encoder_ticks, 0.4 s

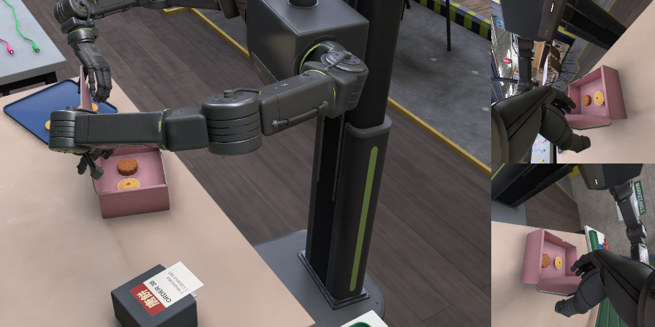R joints 72 58 -64 98 -61 74 82, 504 -183 174, 39 27 -88, -56 83 1, 56, tips 13 5 105, 18 74 105, 3 73 105, -10 74 102, -23 76 92. L joints 104 30 -114 70 -26 74 48, 553 76 174, 25 -40 -88, 84 54 0, 53, tips 13 -7 105, 18 -72 106, 3 -72 105, -10 -73 102, -24 -74 92. Torso joints 653. Base. Camera 658 1143 986, -30 -72 -62, -93 38 0
2862,2704,1315,3165,1352,2893,2981,56,13,5,105,18,74,105,3,73,105,-10,74,102,-23,76,92,3227,2384,754,2849,1747,2888,2594,53,13,-7,105,18,-72,106,3,-72,105,-10,-73,102,-24,-74,92,653,0,0,2048

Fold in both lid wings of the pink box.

2859,2751,1302,3269,1270,2769,3164,59,12,3,105,18,75,105,3,75,105,-10,76,102,-23,78,91,3271,2447,722,2994,1730,2710,2742,56,13,-6,105,18,-74,106,3,-74,105,-10,-75,102,-24,-76,92,653,0,0,2048
